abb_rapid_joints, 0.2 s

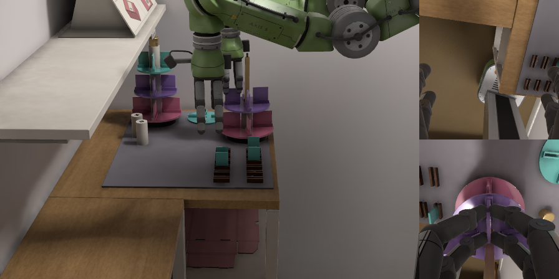R joints -8 -19 74 41 137 123 -144, 478 -144 151, -5 -1 -100, 32 -95 -1, 0, tips 18 -8 146, 18 7 146, -18 7 146, -18 -8 146. L joints 17 -32 83 59 123 144 -146, 431 301 232, 0 0 -100, 30 -95 0, 126, tips 18 74 147, 18 -74 147, -18 -74 147, -18 74 147. Torso joints 843. Base. Camera 88 1607 721, 23 -90 -37, -97 -25 -1
T_ROB_R: MoveAbsJ [-7.6,-18.8,74.2,41.1,137.3,123.2,-143.7], vmax, fine, tool0;
T_ROB_R: g_MoveTo 0.0;
T_ROB_R: Set_thumb [18.4,-8.1,145.7];
T_ROB_R: Set_index [18.4,6.8,146.0];
T_ROB_R: Set_middle [-18.4,7.0,146.1];
T_ROB_R: Set_ring [-18.4,-7.9,145.9];
T_ROB_L: MoveAbsJ [16.6,-31.7,83.2,59.1,123.4,143.6,-145.7], vmax, fine, tool0;
T_ROB_L: g_MoveTo 126.1;
T_ROB_L: Set_thumb [18.4,74.0,146.6];
T_ROB_L: Set_index [18.4,-74.1,146.5];
T_ROB_L: Set_middle [-18.4,-74.1,146.5];
T_ROB_L: Set_ring [-18.4,74.1,146.5];
Set_torso [843.1];
Set_base [0.0,0.0,0.0];

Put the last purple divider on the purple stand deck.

T_ROB_R: MoveAbsJ [-7.6,-18.8,74.1,41.1,137.3,123.1,-143.7], vmax, fine, tool0;
T_ROB_R: g_MoveTo 0.8;
T_ROB_R: Set_thumb [18.4,-9.1,145.7];
T_ROB_R: Set_index [18.4,7.6,145.9];
T_ROB_R: Set_middle [-18.4,7.8,146.0];
T_ROB_R: Set_ring [-18.4,-8.8,145.8];
T_ROB_L: MoveAbsJ [16.6,-31.6,83.2,59.1,123.4,143.6,-145.7], vmax, fine, tool0;
Set_base [-0.1,-0.1,0.0];
